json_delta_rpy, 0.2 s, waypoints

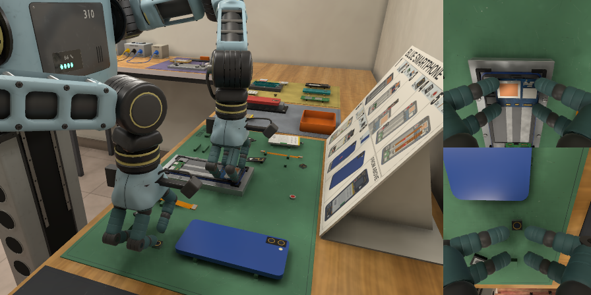R 389 -223 7, 0 0 -100, 3 -100 0, 15, tips 19 -15 109, 19 16 109, -19 16 109, -19 -15 109. L 456 -3 17, 1 0 -100, 1 -100 0, 38, tips 19 27 111, 19 -27 111, -19 -27 111, -19 27 111. Base. Camera 619 -554 349, -28 86 -42, 95 32 2

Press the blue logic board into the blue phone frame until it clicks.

{"right": {"position": {"x": 0.0, "y": -0.5, "z": -7.7}, "rotation": {"roll": 0.0, "pitch": -0.1, "yaw": 0.0}, "thumb": {"thumb_x": 0.0, "thumb_y": 0.1, "thumb_z": 0.1}, "index": {"index_x": 0.0, "index_y": -0.5, "index_z": 0.1}, "middle": {"middle_x": 0.0, "middle_y": -0.1, "middle_z": 0.1}, "ring": {"ring_x": 0.0, "ring_y": 0.1, "ring_z": 0.1}}, "left": {"position": {"x": 0.4, "y": 0.3, "z": -3.6}, "grip": 0.20, "thumb": {"thumb_x": 0.0, "thumb_y": -3.7, "thumb_z": -1.8}, "index": {"index_x": 0.0, "index_y": 5.8, "index_z": -1.8}, "middle": {"middle_x": 0.0, "middle_y": 4.9, "middle_z": -1.9}, "ring": {"ring_x": 0.0, "ring_y": -4.8, "ring_z": -1.9}}}
